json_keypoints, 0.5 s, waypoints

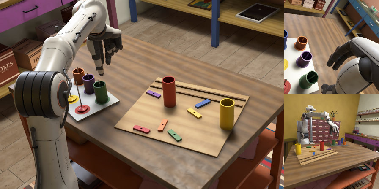R 592 293 174, -1 1 -100, 87 49 0, 53, tips 21 29 176, 34 103 178, 9 104 178, -14 57 94, -30 56 85. Base. Camera -312 -599 902, 64 51 -57, 57 -82 -10
{"arm": {"points": [592.8, 292.3, 293.7, 559.8, 275.2, 173.9, 623.9, 310.9, 173.6], "thumb": [20.8, 28.9, 176.4], "index": [33.6, 103.4, 178.0], "middle": [8.6, 103.8, 178.0], "ring": [-14.4, 57.1, 94.2], "little": [-30.2, 55.7, 84.9]}, "base": [0.0, 0.0, 0.000]}

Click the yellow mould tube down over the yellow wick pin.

{"arm": {"points": [625.3, 98.8, 284.2, 590.7, 83.7, 164.5, 657.8, 113.5, 163.9], "thumb": [20.8, 29.0, 176.4], "index": [33.6, 103.7, 178.0], "middle": [8.6, 103.1, 178.0], "ring": [-14.4, 57.1, 94.1], "little": [-29.7, 55.7, 85.1]}, "base": [-0.1, 0.1, 0.000]}
